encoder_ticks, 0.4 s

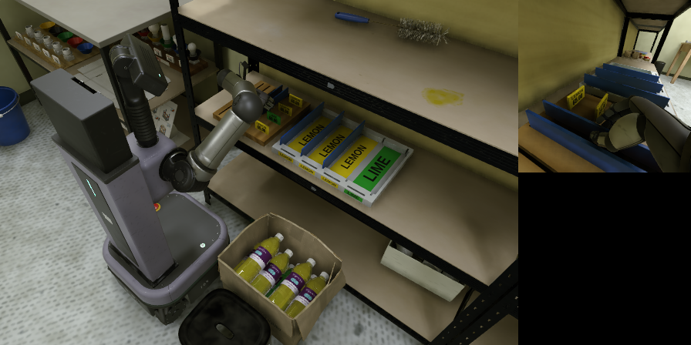R joints 139 21 54 105 85 93 -8, 538 -99 654, 65 0 -76, 0 -100 0, 14, tips 12 26 105, 17 53 105, 3 53 106, -10 53 102. Torso joints 296. Base. Camera -378 -817 1521, 52 43 -74, 64 -77 0
3629,2288,2666,3238,3011,3107,1962,14,12,26,105,17,53,105,3,53,106,-10,53,102,296,0,0,2048

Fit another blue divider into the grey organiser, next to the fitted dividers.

3625,2287,2663,3239,3008,3104,1965,3,12,32,105,17,48,105,3,47,106,-10,48,102,296,0,0,2048
